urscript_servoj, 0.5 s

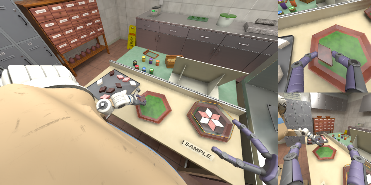R joints 8 38 -4 121 -60 20 138, 326 -109 299, 17 98 -7, 98 -17 -2, 126, tips 0 -74 146, 0 74 147. L joints -27 14 0 128 -10 -51 109, 354 295 71, 73 -5 -68, -6 -100 0, 36, tips 0 26 146, 0 -26 147. Torso joints 619. Base. Head 44 52. Camera 68 52 631, 44 43 -79, 69 -72 0
servoj([0.1415, 0.6680, -0.0652, 2.1184, -1.0553, 0.3523, 2.4128]) # right
rq_move(0) # right
set_thumb([0.000, -0.074, 0.146]) # right
set_index([0.000, 0.074, 0.147]) # right
servoj([-0.4778, 0.2454, 0.0059, 2.2259, -0.1829, -0.8935, 1.9061]) # left
rq_move(183) # left
set_thumb([0.000, 0.026, 0.146]) # left
set_index([0.000, -0.026, 0.147]) # left
set_torso([0.619])
set_base([0.000, 0.000, 0.0000])
set_head([0.7654, 0.9090])

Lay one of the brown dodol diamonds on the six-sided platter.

servoj([-0.4791, 0.2100, -0.0127, 2.0954, -0.1217, -0.7697, 1.8187]) # left
rq_move(212) # left
set_thumb([0.000, 0.021, 0.144]) # left
set_index([0.000, -0.019, 0.145]) # left
set_base([0.000, 0.000, -0.0001])
